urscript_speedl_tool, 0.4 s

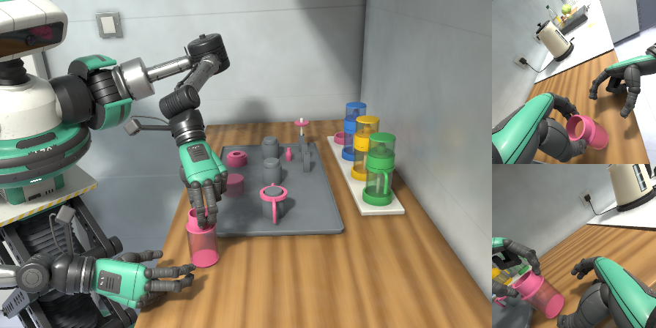R -162 470 618, 62 34 71, 76 0 -65, 74, tips 15 2 124, 24 91 125, 6 91 125, -10 40 66, -22 39 60. L -111 408 689, 0 100 -1, -43 1 90, 38, tips 15 -21 124, 24 -74 125, 6 -73 125, -10 -43 56, -22 -42 51. Base. Camera 516, -2 41 91, 100 5 0

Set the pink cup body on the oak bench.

speedl(in_tool([0.000, 0.000, 0.000, 0.00, 0.00, 0.00]), a=5) # right
rq_move(58) # right
set_thumb([0.000, 0.000, 0.000]) # right
set_index([0.000, 0.000, 0.000]) # right
set_middle([0.000, 0.000, 0.000]) # right
set_ring([0.000, 0.000, 0.000]) # right
set_little([0.000, 0.000, 0.000]) # right
speedl(in_tool([0.000, 0.000, 0.000, 0.00, 0.00, 0.00]), a=5) # left
rq_move(120) # left
set_thumb([-0.002, 0.044, 0.005]) # left
set_index([0.003, -0.030, 0.003]) # left
set_middle([0.000, -0.027, 0.003]) # left
set_ring([0.000, 0.004, 0.005]) # left
set_little([0.000, 0.002, 0.005]) # left
set_base([0.000, 0.000, 0.000])
